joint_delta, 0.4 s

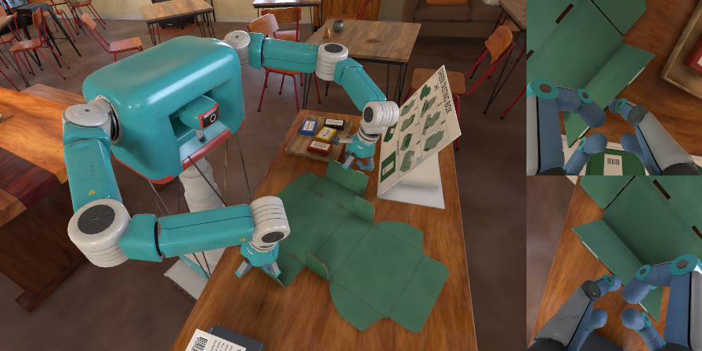R joints 73 45 -69 81 97 -95 54, 470 -211 81, -29 2 -96, 95 -8 -29, 6, tips 0 0 122, 19 0 91, 0 19 91, -20 0 91. L joints 77 42 -73 69 96 -97 37, 506 238 81, -29 3 -96, -95 8 29, 7, tips 0 1 124, 20 0 91, 0 -19 91, -19 0 91. Torso joints 406. Base. Camera 768 -484 719, -49 56 -67, 79 60 -8

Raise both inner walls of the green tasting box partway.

R474552495599429567539502t500498502i500500500m500500500r500500500 L477563489606455591532499t500498500i500500500m500500500r500500500 B500500500
